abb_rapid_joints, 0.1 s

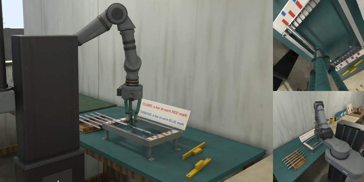R joints 97 27 46 124 -5 12 -125, -127 -412 106, -1 0 -100, 1 -100 0, 19. Torso joints 871. Base. Camera -1214 573 580, 72 -67 -20, -68 -73 2
MoveAbsJ [96.6,26.5,45.5,124.2,-4.6,11.7,-124.9], vmax, fine, tool0;
g_MoveTo 19.3;
Set_torso [871.1];
Set_base [0.0,0.0,0.0];

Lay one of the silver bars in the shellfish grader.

MoveAbsJ [96.4,26.9,46.5,124.1,-4.5,10.7,-124.0], vmax, fine, tool0;
g_MoveTo 9.5;
Set_base [-0.2,0.0,0.0];
